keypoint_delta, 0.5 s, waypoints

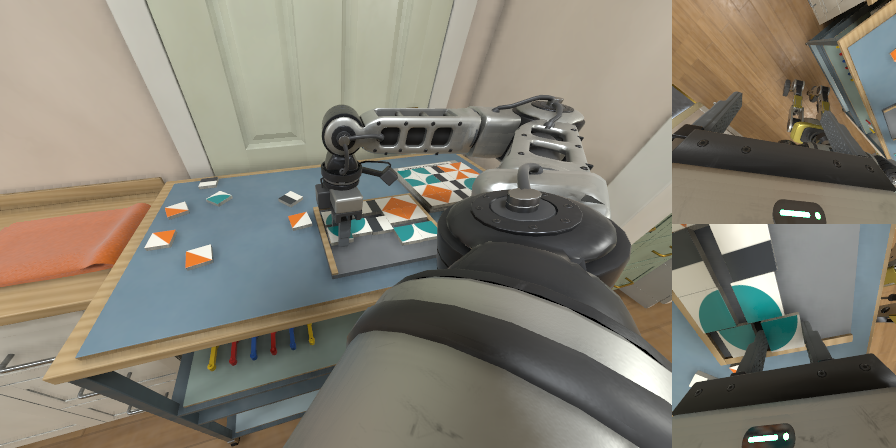R 9 324 349, 0 100 0, 24 0 -97, 47. L -422 -49 -147, 0 100 0, 59 0 81, 110. Base. Head -54 41. Camera 369, 0 65 76, 100 0 0

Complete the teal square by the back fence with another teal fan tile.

R495504517497500515504500486 L500500500 B500500500
